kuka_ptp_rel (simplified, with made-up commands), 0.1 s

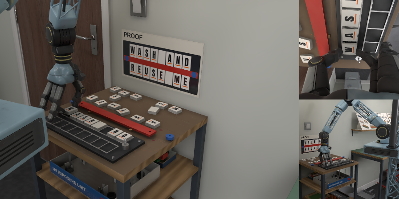R joints 7 48 32 114 -49 32 -104, 626 187 45, 1 -1 -100, -96 29 -1, 38, tips 0 -32 176, 30 102 174, 0 30 178, -30 99 175. Torso joints 553. Base. Camera -215 -483 524, 85 34 -40, 38 -92 2

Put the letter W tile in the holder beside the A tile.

PTP_REL {A1 -0.18, A2 0.27, A3 -0.27, A4 -0.07, A5 -0.24, A6 -0.24, A7 0.19}
GRIP(23.4)
